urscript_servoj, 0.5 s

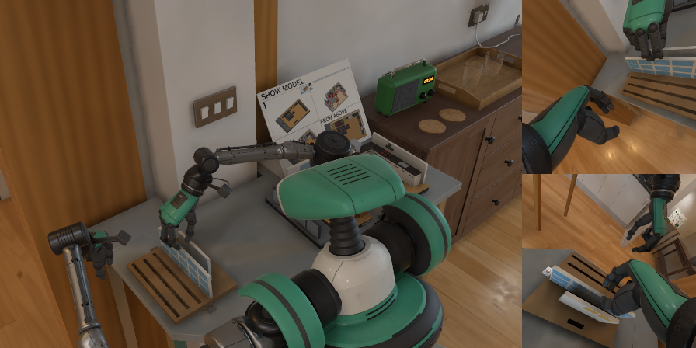R joints 122 6 -88 77 115 -62 -22, 499 181 127, 0 0 -100, -1 100 0, 17, tips 15 31 124, 23 63 126, 6 63 125, -10 41 66, -21 39 59. L joints 108 86 -69 102 106 -76 -17, 523 380 144, 0 -1 -100, -82 57 0, 32, tips 15 -23 125, 24 -70 126, 7 -70 125, -10 -40 66, -21 -39 60. Torso joints 112. Base. Camera -406 643 1070, 63 -50 -59, -63 -78 -1
servoj([2.1216, 0.1058, -1.5310, 1.3354, 2.0095, -1.0809, -0.3754]) # right
rq_move(210) # right
set_thumb([0.015, 0.031, 0.124]) # right
set_index([0.023, 0.063, 0.126]) # right
set_middle([0.006, 0.063, 0.125]) # right
set_ring([-0.010, 0.041, 0.066]) # right
set_little([-0.021, 0.039, 0.059]) # right
servoj([1.8930, 1.5088, -1.2023, 1.7790, 1.8558, -1.3190, -0.3037]) # left
rq_move(170) # left
set_thumb([0.015, -0.023, 0.125]) # left
set_index([0.024, -0.070, 0.126]) # left
set_middle([0.007, -0.070, 0.125]) # left
set_ring([-0.010, -0.040, 0.066]) # left
set_little([-0.021, -0.039, 0.060]) # left
set_torso([0.112])
set_base([0.000, 0.000, 0.0000])

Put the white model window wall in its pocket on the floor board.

servoj([2.1200, 0.1121, -1.5313, 1.3417, 2.0062, -1.0749, -0.3754]) # right
rq_move(209) # right
servoj([1.8932, 1.5097, -1.2018, 1.7804, 1.8566, -1.3189, -0.3028]) # left
set_middle([0.006, -0.070, 0.125]) # left
set_ring([-0.010, -0.040, 0.065]) # left
set_base([0.000, 0.000, 0.0002])
